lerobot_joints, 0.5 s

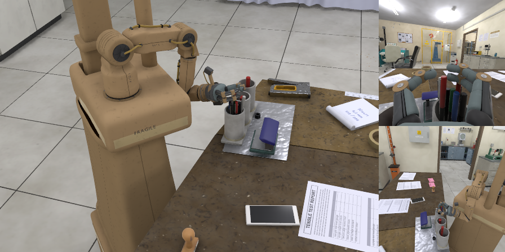R joints -96 91 99 128 -148 153, 219 336 182, 81 49 32, 49 -87 9, 16, tips 0 -16 108, 10 14 110, -10 14 109. Torso joints 465. Camera 1151 -276 887, -73 33 -60, 45 89 -5
{"j1.pos": -96.2, "j2.pos": 90.5, "j3.pos": 98.6, "j4.pos": 128.2, "j5.pos": -147.5, "j6.pos": 153.3, "grip.pos": 15, "thumb_x.pos": 0.0, "thumb_y.pos": -15.7, "thumb_z.pos": 107.9, "index_x.pos": 9.7, "index_y.pos": 14.3, "index_z.pos": 109.8, "middle_x.pos": -9.7, "middle_y.pos": 14.0, "middle_z.pos": 109.1, "t1.pos": 464.6}

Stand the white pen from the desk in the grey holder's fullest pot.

{"j1.pos": -96.2, "j2.pos": 87.9, "j3.pos": 101.8, "j4.pos": 128.7, "j5.pos": -148.0, "j6.pos": 154.2, "grip.pos": 30, "thumb_x.pos": 0.0, "thumb_y.pos": -25.9, "thumb_z.pos": 107.9, "index_x.pos": 9.7, "index_y.pos": 25.5, "index_z.pos": 108.9, "middle_x.pos": -9.7, "middle_y.pos": 25.5, "middle_z.pos": 109.2, "t1.pos": 464.6}
